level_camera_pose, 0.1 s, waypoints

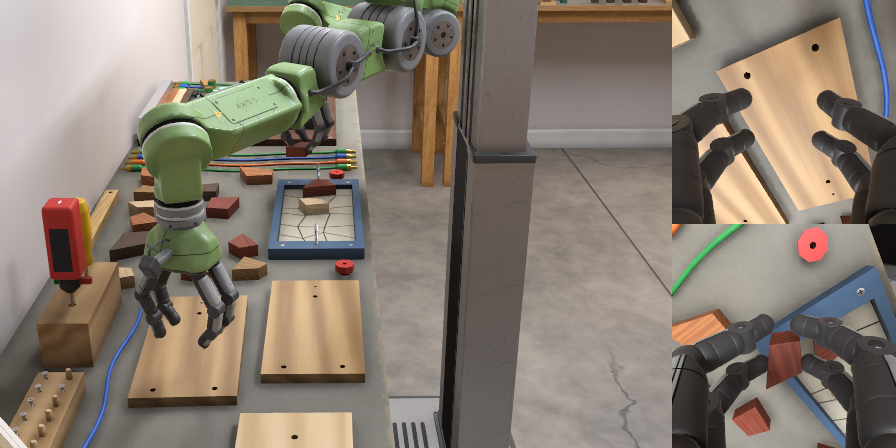R -63 578 1761, 0 100 1, 85 1 -53, 11, tips 19 -15 145, 18 12 144, -18 21 146, -18 -20 147. L -193 588 1024, 0 100 0, -93 0 36, 48, tips 18 32 147, 18 -32 147, -18 -32 147, -18 32 147. Base. Camera 679, 0 40 92, 100 0 0
R484645690500600501585501447011t500500500i500500500m500500500r500500500 L452647506500600500407500536048t500500500i500500500m500500500r500500500 B500500500

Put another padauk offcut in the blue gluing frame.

R483643682500600500598500482011m500491497r500508497 L452647506500600500407500537048
